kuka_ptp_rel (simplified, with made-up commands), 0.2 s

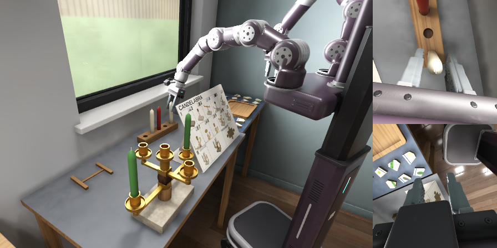R joints -15 -6 37 117 -1 32 95, 321 -122 320, 0 -1 -100, -98 -18 0, 40. L joints 10 68 22 45 -29 45 -80, 575 358 126, 0 34 -94, 100 0 0, 37. Torso joints 816. Base. Camera -378 935 582, 73 -52 -44, -57 -82 5

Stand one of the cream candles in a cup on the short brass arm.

L: PTP_REL {A1 0.02, A2 1.07, A3 -0.16, A4 -0.63, A5 -0.14, A6 -0.25, A7 0.17}
